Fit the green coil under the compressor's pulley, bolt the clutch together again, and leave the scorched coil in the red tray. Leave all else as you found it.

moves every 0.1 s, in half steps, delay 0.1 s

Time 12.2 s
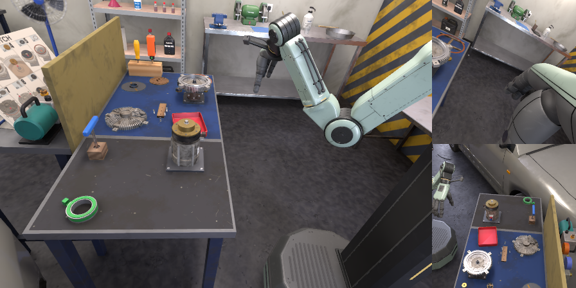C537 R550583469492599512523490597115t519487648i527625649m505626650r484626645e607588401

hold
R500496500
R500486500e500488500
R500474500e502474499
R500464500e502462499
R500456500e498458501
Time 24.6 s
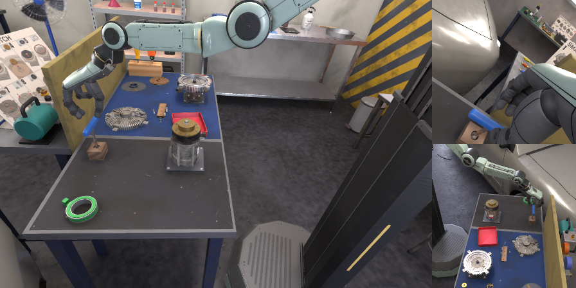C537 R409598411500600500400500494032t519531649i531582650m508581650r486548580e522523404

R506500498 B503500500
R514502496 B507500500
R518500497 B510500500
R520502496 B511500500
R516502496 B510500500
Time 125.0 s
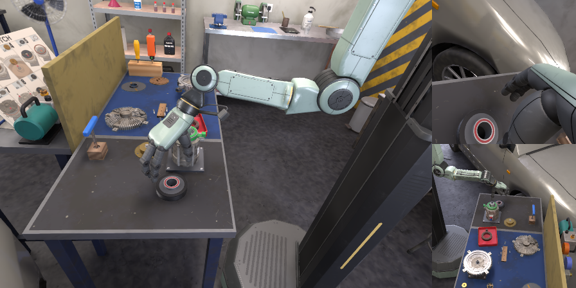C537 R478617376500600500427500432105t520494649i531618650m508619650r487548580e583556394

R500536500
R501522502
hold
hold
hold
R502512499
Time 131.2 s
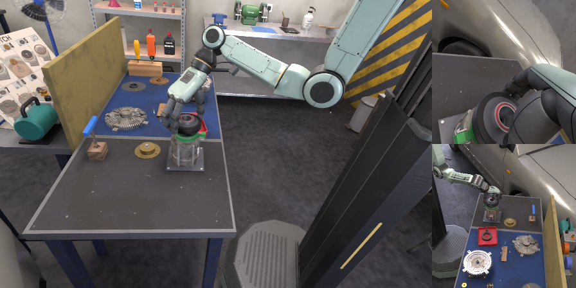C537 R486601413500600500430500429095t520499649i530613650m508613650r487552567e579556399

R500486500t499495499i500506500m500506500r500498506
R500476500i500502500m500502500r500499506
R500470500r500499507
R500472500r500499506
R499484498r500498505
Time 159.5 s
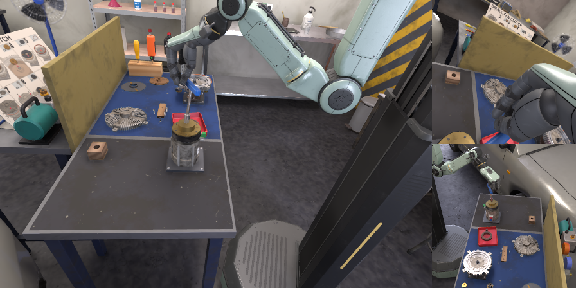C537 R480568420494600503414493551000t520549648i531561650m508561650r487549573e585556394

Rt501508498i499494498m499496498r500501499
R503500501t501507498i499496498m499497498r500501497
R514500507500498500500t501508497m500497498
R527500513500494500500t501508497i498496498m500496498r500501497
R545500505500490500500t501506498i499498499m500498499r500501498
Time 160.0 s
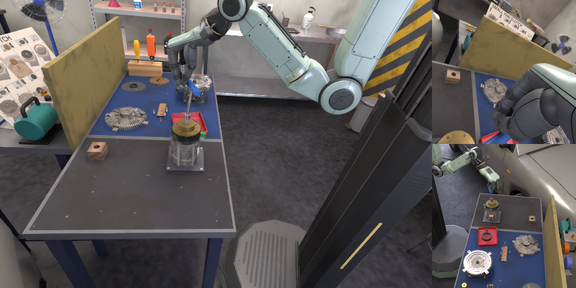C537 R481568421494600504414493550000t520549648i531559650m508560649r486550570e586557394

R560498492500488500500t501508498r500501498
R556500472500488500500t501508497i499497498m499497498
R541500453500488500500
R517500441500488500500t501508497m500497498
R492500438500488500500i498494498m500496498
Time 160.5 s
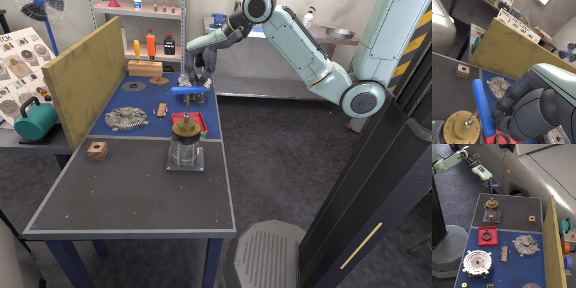C537 R495568414493600503408493540000t520550648i531561649m507560649r486552568e602556391

R467502447499486498500t500504499i499497499m500498499r500501498
R448502463497486499500t500501500i500499500m500499500r500500501
R437500489498488501500r500499503
R436500514500488500500r500498504
R448500537500486500500r500498504
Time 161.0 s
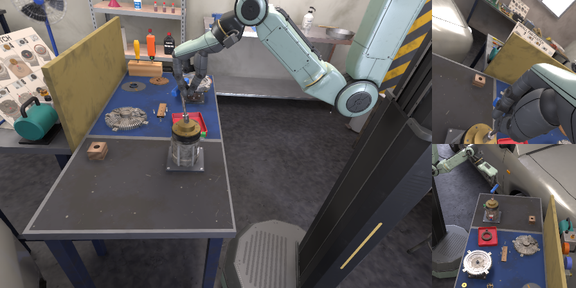C537 R483568405494600502404493528000t520549648i531561650m508560649r486551569e589557393

R466500553498488501500m500500499
R487500551498490501500
R503500538501494502500r500500501
R506498519501498502500m500499500
R502500506
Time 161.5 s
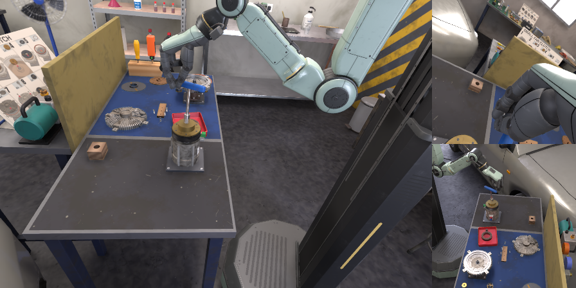C537 R477569416493600501402493519000t520549648i531561650m508561649r486549572e584556395

hold
hold
hold
hold
R502486499
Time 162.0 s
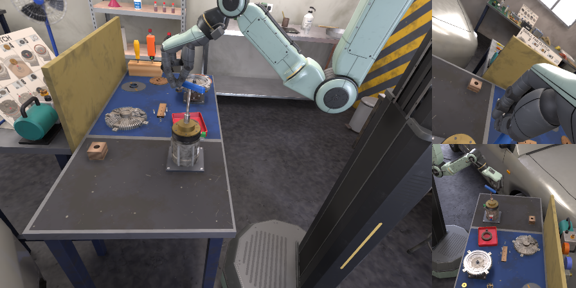C537 R477569417493600501402493519000t520549648i531561650m508561650r486550573e584556395

R504472498
R518474501
R536484502
R560492503
R578496504
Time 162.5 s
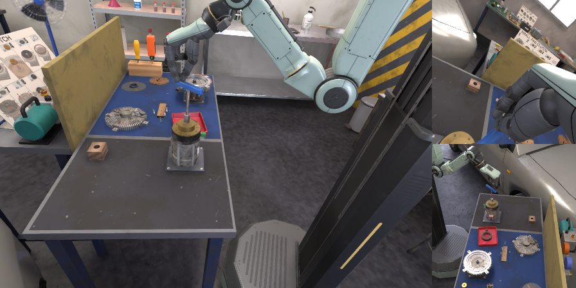C537 R481564417493600501402493519000t520549648i531561650m508561650r486550573e585556395

R582500505
R575504503
R547522498
R513534490
R486526478
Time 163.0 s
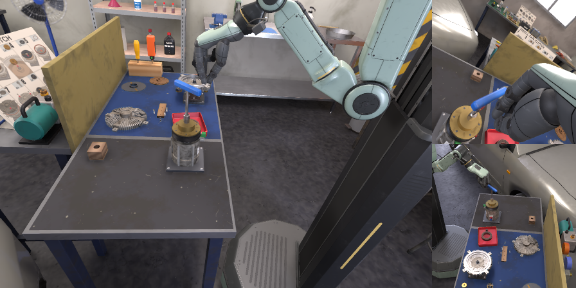C537 R500565417492600501402492519000t520549648i531561650m508561650r486550573e603556388

R474510470
R474502470
R478500472
R479500472
R477500471
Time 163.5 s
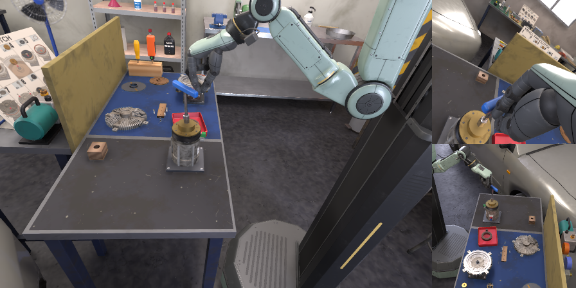C537 R495569410493600502402493519000t520549648i531561650m508561650r486550573e602556390

R461500473
R443500478
R435500501
R439502525
R457500548
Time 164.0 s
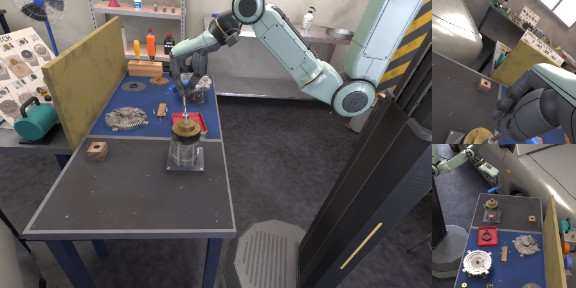C537 R483568405493600502402493519000t520549648i531561650m508560649r486550573e591557393

R482500562
R512500564
R537500556
R555498533
R565500510
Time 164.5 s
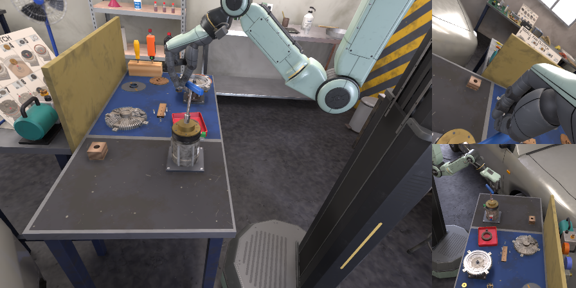C537 R481569420493600501402493519000t520549648i531561650m508561650r486550573e586557395

R562500483
R551500461
R530500457
R512502462i499497499m500498499
R502502480i499499499m500499499
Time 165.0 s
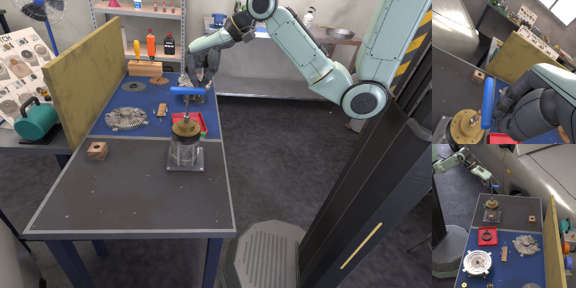C537 R495568415493600501402493519000t520549648i531561650m508561650r486550573e601556390

hold
hold
Rm500499500
R499498498
R499486498i500498500
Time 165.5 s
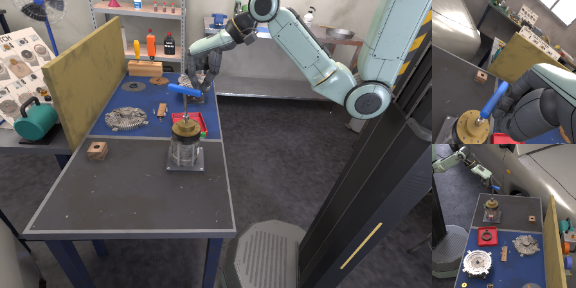C537 R495569413493600501402493519000t520549648i531562649m508561649r486550573e602556390

R497474499
R482476494
R464484487
R443492478
R427498472
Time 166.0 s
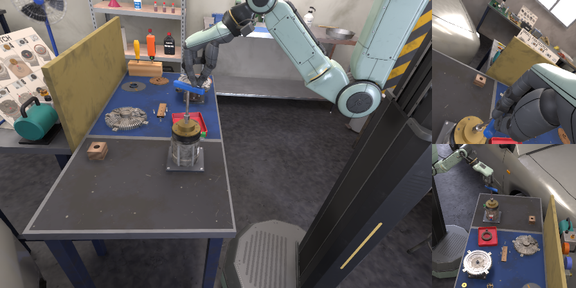C537 R492564411493600501402493519000t520549648i531561650m508561650r486550573e596557392

R424500469
R430504473
R456518488
R485532506
R506524526
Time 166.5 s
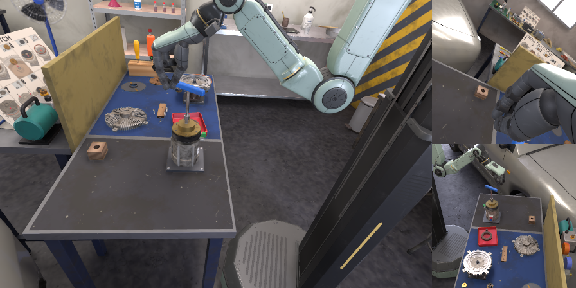C537 R474566404494600501402494519000t520549648i531561650m508561650r486550573e580556394

R516508539
R516502539
R514502533500498500500
R511500532
R512498534502496499500
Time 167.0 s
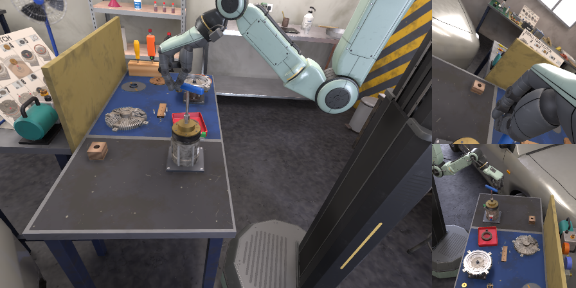C537 R477569413493600501402493519000t520549648i531561650m508561650r486550573e584556395

R527500539502492499500
R546500537500490500500
R560500520500488500500
R564500497500488500500
R555500471500490500500
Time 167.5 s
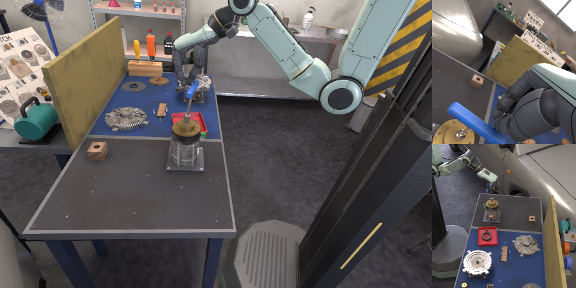C537 R486569422493600501401493511000t520549648i531561650m508561650r486550573e589557394

R540502451500490500500
R514502440499488498500
R492500438499488498500
R466500449500488500500
R447502466500488500500
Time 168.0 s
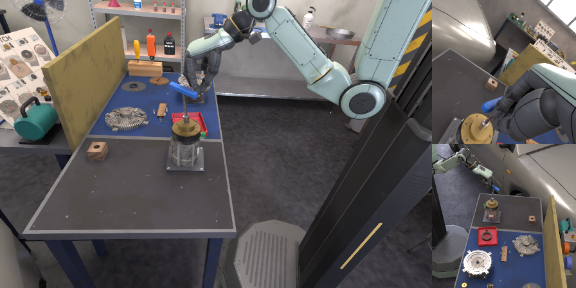C537 R494569409493600500400493500000t520549648i531561650m508561650r486550573e599556390

R437500489499488498500
R437500511498488501500
R451500538498488501500
R469500554500490500500
R487500551500492500500
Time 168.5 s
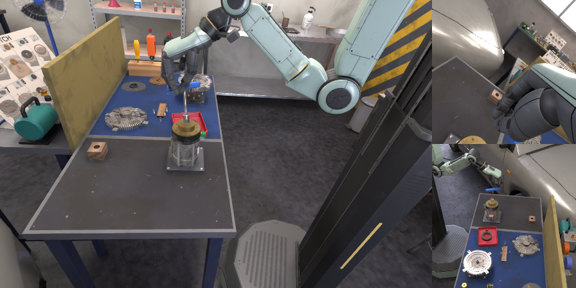C537 R479569408493600499401493489000t520549648i531561650m508560650r486550573e584556395

R500498537500494500500
R504484520
R502470506501498502500i499497499m500498499
R504466498500492500500t500497500i500503501m500504500r500500502
R508474499501484497500t500488500i502513501m500514500r500499505
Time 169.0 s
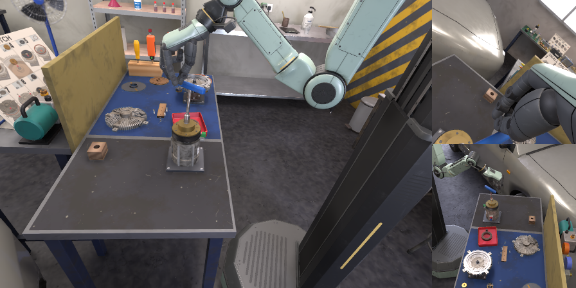C537 R478566417493600499402493484000t520549648i531561650m508561650r486550573e578556399

R513486499501476497500t500482501i502518501m501521502r500499506
R516496498501468497500t500484500i500517500m500518500r500499505
R518500497500466496500i499511499
R518502497502466495500m499503499
R518502497502464495500
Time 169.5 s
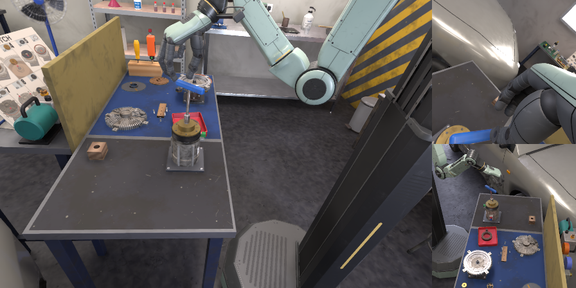C537 R481562416495600499408495461031t520531649i531580650m509582650r487548580e574555402

R518502497500464496500
R516502498500468496500
R515500500501470497500
R513500499501476497500
R508502499501486497500
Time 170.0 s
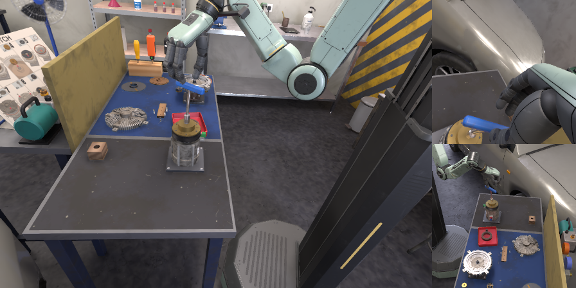C537 R486562416499600500425499433034t520530648i531582650m508583649r487548580e569553405

R504500498501494497500
hold
R500500500500500500500
hold
R500500500500498500500
R501506502500494500500
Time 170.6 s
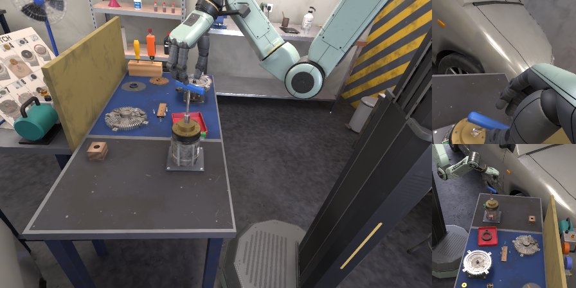C537 R488563415500600500430500428034t520530648i531582650m508583649r487548580e568553406

R499514503500488500500
R499524503500484500500
R499528503500480500500t500501500i500499500m500499500
R501528502500482500500t500504500i500495500m500496500
R500522500500488500500
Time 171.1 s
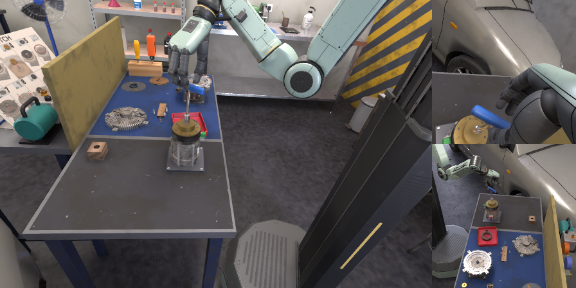C537 R488567416500600500440500420033t520530648i531582650m508582649r487548580e567553407

R501512497500494500500t500504500i499495500m500496500
R498504496t500503500i499495500m500496500
R495500493t500503500i500495500m500496500
R494500490t499503500i500495500m500496500
R493500488t499503500i500495500m500496500
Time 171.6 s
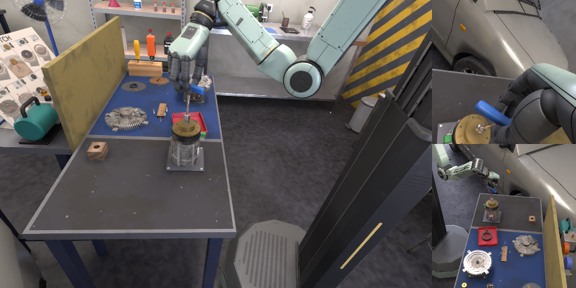C537 R487570415500600500444500417021t520535648i530574650m508576650r487548580e567553407

R494500490t500503500i500495500m500496500
Rt500504500i500497500m500496500
R499500498t500499500i500500499m500496500
Rt500501500i500498499m501500500
R500500500t501508498i499494499m500498499r500500498
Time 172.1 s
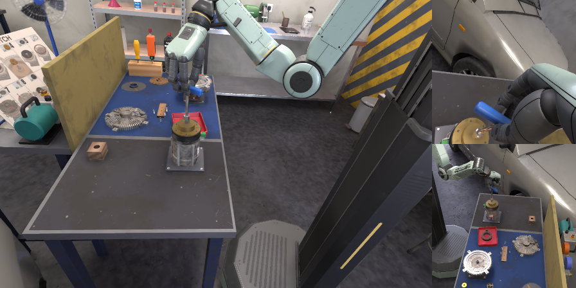C537 R486570413500600500444500417015t519536649i531570650m508571650r487548580e566553406

Rt502516495i499492498m500495497r500500496
Rt502520494i498490497m499492496
Rr500500496
R500500500500512500500i498490496m499491496r500500497
R500500500500528500500r500500497
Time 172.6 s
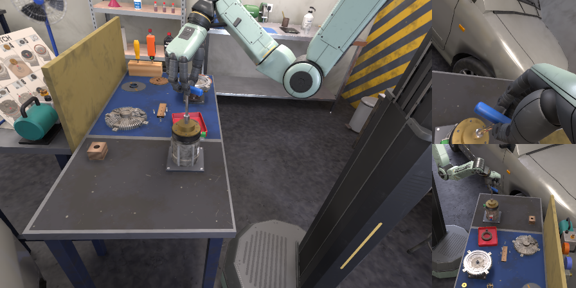C537 R486570413500600500443500418012t519539648i531569650m508571649r487548575e566553406

R500500500500544500500r500501497
R502500499500554500500
R502500499501560502500r500501497
R500500500501562502500
R500498500500560500500t503519494r500501497
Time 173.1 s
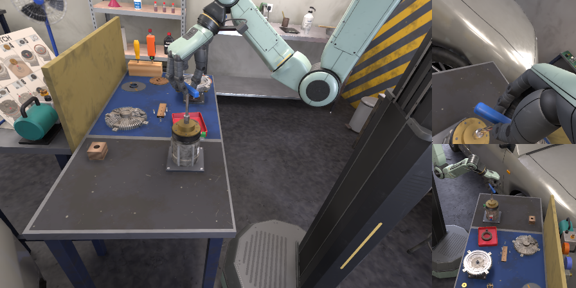C537 R486571413500600500412500452011t519539648i531568650m508570649r487549571e576555400

R500500500500560500500
R500500500501562502500
R502500499503562501500m499492497r500502499
R502500499502560499500
R500498500500560500500
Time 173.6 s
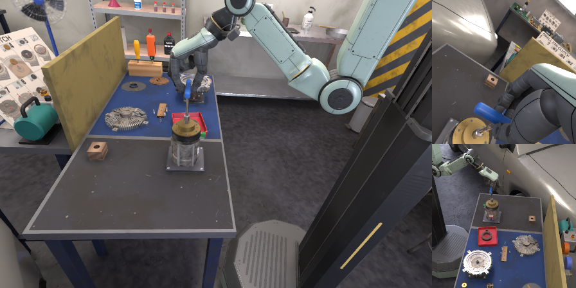C537 R486571413500600500400500509011t519539648i531568650m508570649r486551568e587557394

R498500501500562500500
R500500500500562500500
R499500498502560499500
R499500498502560499500
R500500500500562500500
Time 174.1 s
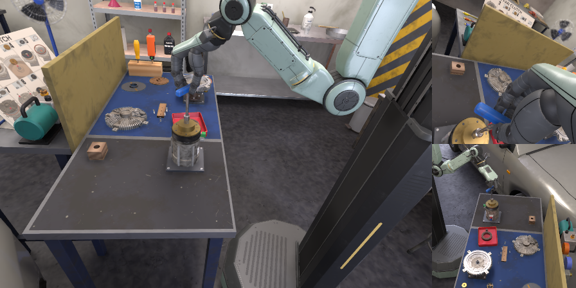C537 R486571413500600500422500562011t519539648i531568650m507570650r486552568e587557393

R500500500500562500500
R500500500499560498500
R500500500499558498500
R499498498500548500500
R499498498500534500500
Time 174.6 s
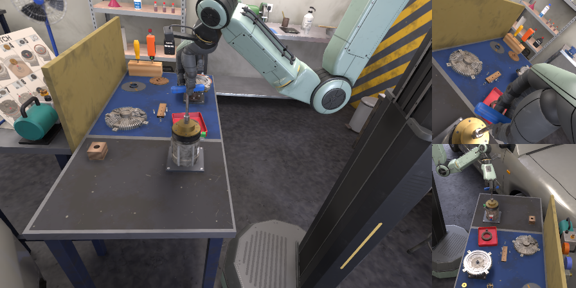C537 R486571413499600500468500595011t519539648i531568650m507570650r486552568e576556392

R500500500499518498500
hold
hold
hold
R500498500500492500500
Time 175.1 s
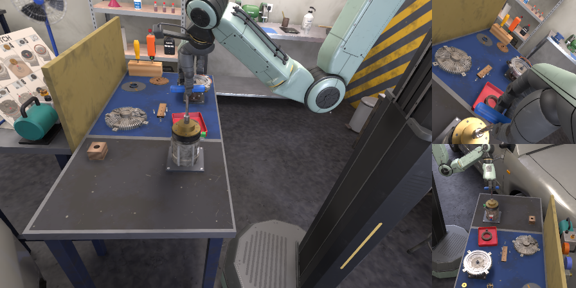C537 R486571413500600500479500598011t519539648i531568650m507570650r486552568e572555391

R500498500500486500500
R500500500500484500500
R500498500500484500500
R500492500499490498500
R499486503t504519494i498489496
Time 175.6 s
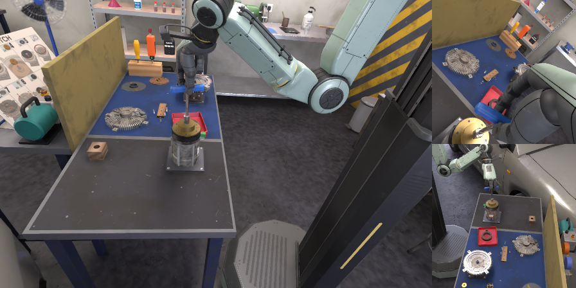C537 R486570413500600500467500594011t519539648i531568650m507570650r486552568e574555392

R497482503497500499500
R497484503496498500500
R498490501497488499500
R500496500499474498500
R502498499500458500500
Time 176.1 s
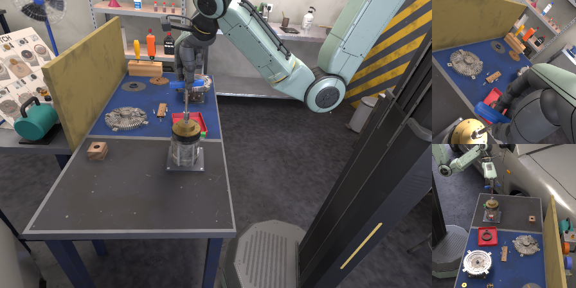C537 R485567414502600498461503592011t519539648i531568650m507570650r486552568e573555392

R502498499501446502500
R500498500501440502500
R499500498500438500500
R499500498500440500500
R499500498500440500500
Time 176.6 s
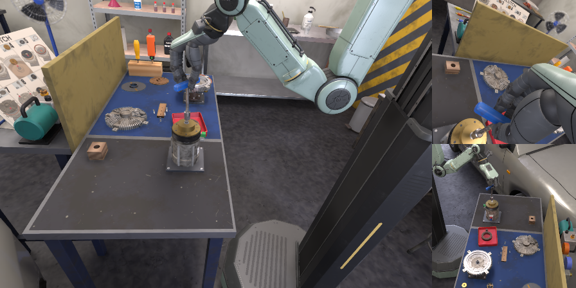C537 R485567413503600499419503559011t519539648i531568650m507570650r486552568e582556394

R500500500498440501500
R502498499498440501500
R502498499500440500500
R500500500500440500500
R499500498498440501500
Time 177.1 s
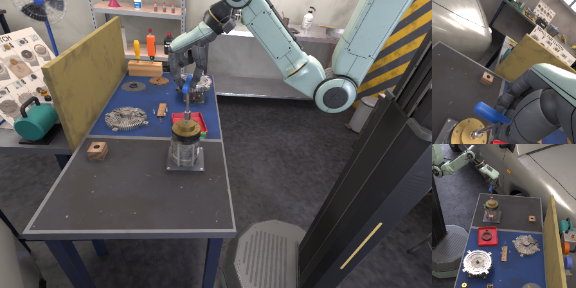C537 R485567413503600501400503505011t519539648i531568650m507570650r486552568e583556395

R499500498498438501500
R502498499500438500500
R502498499500440500500
R500500500499440498500
R500500500499442498500
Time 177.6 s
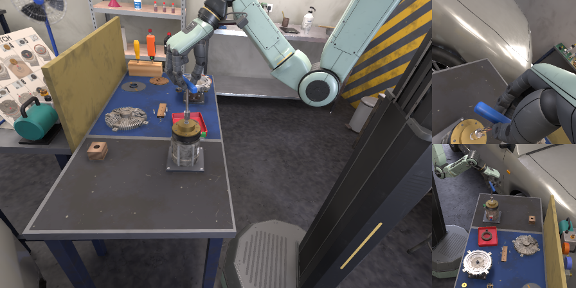C537 R485567413501600502414502449011t519539648i531568650m507570650r486552568e575555400

R500500500500452500500
R502500499500466500500
R502498499499482498500
hold
hold
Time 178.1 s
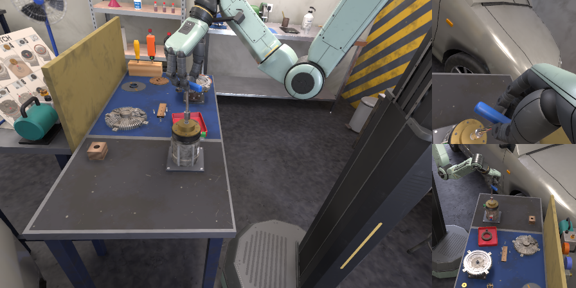C537 R486567413501600502435502424011t519539648i531568650m507570650r486552568e567553405

hold
hold
hold
R500500500
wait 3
R500502500499504503500
R501506502
R503506501499502503500
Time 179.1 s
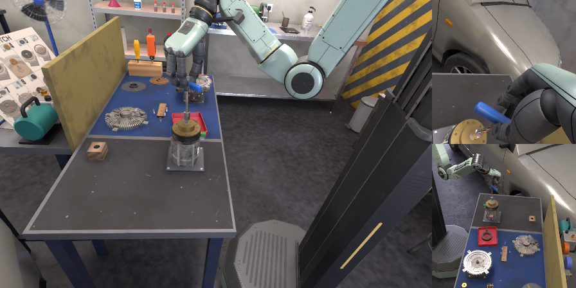C537 R485567413501600502434502425011t519539648i531568650m507570650r486552568e567553405

R502506499t502519495i497488496m500493497
R500506500
R500506500
R500508500
R500508500
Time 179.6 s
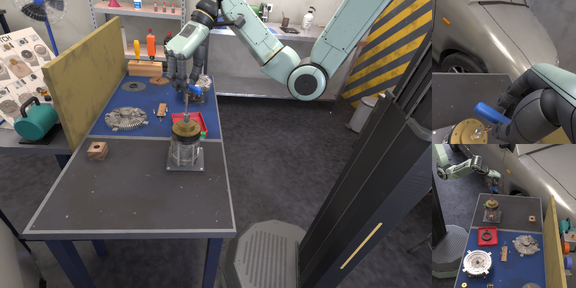C537 R486569413500600501433501425011t519539649i531568650m508570650r486552568e569554404

R500506500
hold
hold
R500500500500514500500
R500500500500530500500
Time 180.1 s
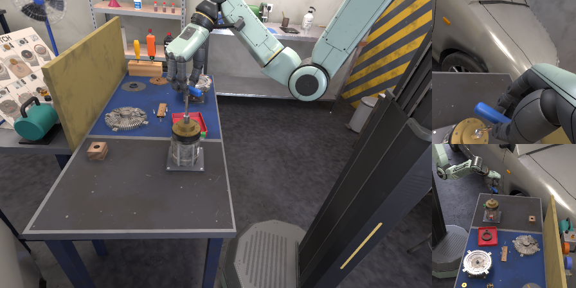C537 R486570413500600501434501425011t519539649i531568650m508570650r486552568e570554404

R500500500500546500500
R500500500501558502500
R500500500501564502500
R500500500501564502500
R500500500501564502500
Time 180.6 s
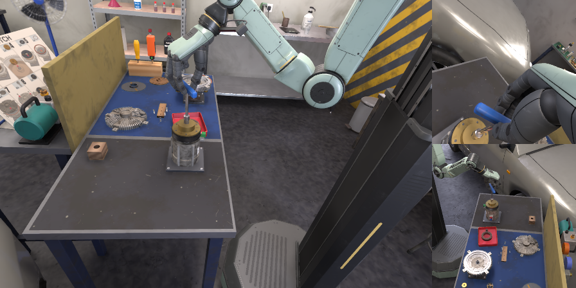C537 R485570413500600501408501462011t519539649i531568650m508570650r486552568e579556398

R500500500500564500500
R500500500500562500500
R498500501501562502500
R500500500503564501500
R500500500502564499500t504519494
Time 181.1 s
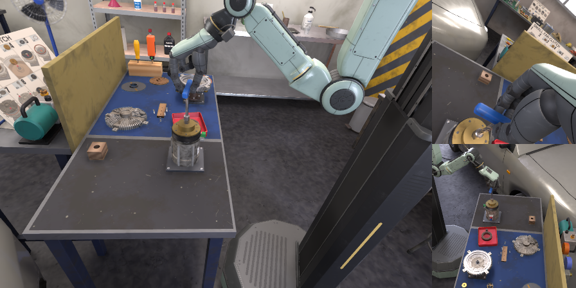C537 R485571413500600500402500521011t519539649i531568650m508570650r486552568e588557394

R500500500500564500500
R498500501500564500500
R498500501500564500500
R501500502500564500500
R501500502499562498500
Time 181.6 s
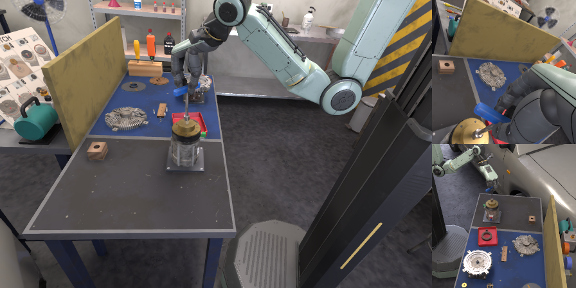C537 R485571413500600500432500574011t519539649i531568650m508570650r486552568e583556393

R500500500499560498500
R500500500501550497500
R500500500502536499500
R500498500500520500500
hold
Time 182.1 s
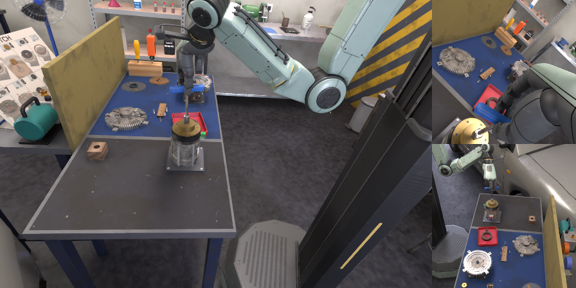C537 R485571413500600501476500597011t519539649i531568650m508570650r486552568e572555391

R500500500499500498500
hold
R500500500500498500500
R500500500500488500500
R500498500500480500500
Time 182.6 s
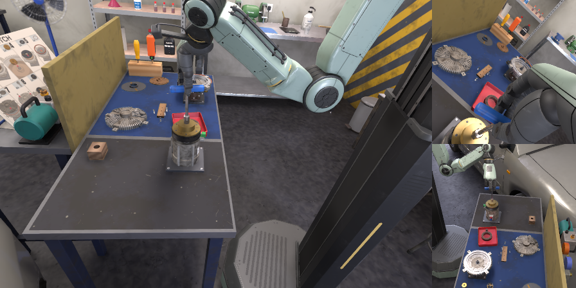C537 R485571413501600500477500597011t519539649i531568650m508570650r486552568e572555391

R500492500500484500500
R500486500
R500484500500500500500
R500484500499500498500
R500490500499488498500
